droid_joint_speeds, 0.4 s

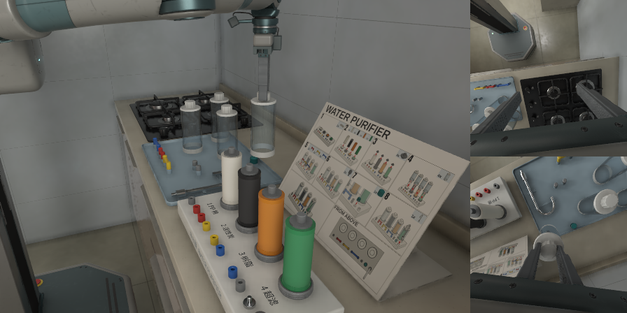R joints 97 38 -97 82 -85 88 -104, 697 -267 273, 0 -1 -100, 53 85 0, 35. L joints 123 77 -89 127 -63 111 -125, 381 416 451, 0 0 -100, 0 100 0, 128. Torso joints 789. Base. Camera 239 -1180 532, 34 85 -40, 93 -38 -1

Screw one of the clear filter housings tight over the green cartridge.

[0.22, 0.35, 0.00, 0.10, 0.09, 0.19, -0.16, 0.80, 0.00, 0.00, 0.00, 0.00, 0.00, 0.00, 0.00, 0.00, 0.001, 0.000, 0.000, 0.000]
